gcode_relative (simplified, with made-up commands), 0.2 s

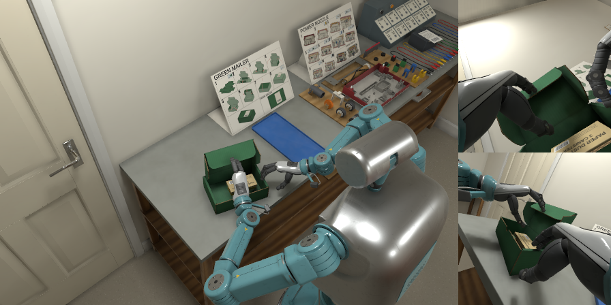R 445 -10 76, 26 48 -84, 82 36 45, 61, tips 15 9 125, 21 84 125, 4 85 125. L 540 92 146, 73 -48 -49, -46 18 -87, 82, tips 15 3 124, 21 -89 127, 4 -97 125. Base. Camera -95 739 1336, 47 -44 -76, -69 -73 0

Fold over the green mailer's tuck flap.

T1 G91 G1 X0.0 Y0.0 Z0.0 A0.0 B0.0 C0.0 S45.8
T2 G91 G1 X0.0 Y0.0 Z0.0 A0.0 B0.0 C0.0 S80.1
T2 M100 (index) 0.1 -3.3 -0.5
